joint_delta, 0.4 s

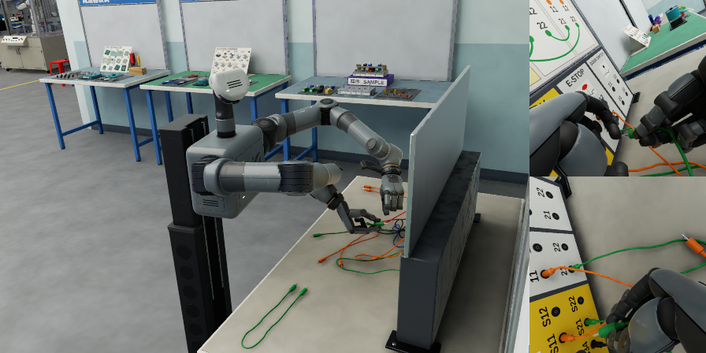R joints 96 30 -93 107 -138 84 78, 544 46 146, 96 26 -9, 3 -45 -89, 0, tips 16 38 123, 25 59 126, 6 43 121, -14 42 56. L joints 77 73 -77 107 131 -35 -38, 572 84 162, 1 -31 -95, -36 89 -29, 15, tips 17 -24 108, 26 -67 109, 6 -43 75, -13 -40 66. Torso joints 662. Base. Camera 781 -1372 921, -37 84 -39, 92 38 -6

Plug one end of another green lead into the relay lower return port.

R519442500296622563325500t505529486i498478491m500491494r500500501 L536650467573457434547499t500499500i500500500m500500500r500499499 B500500500
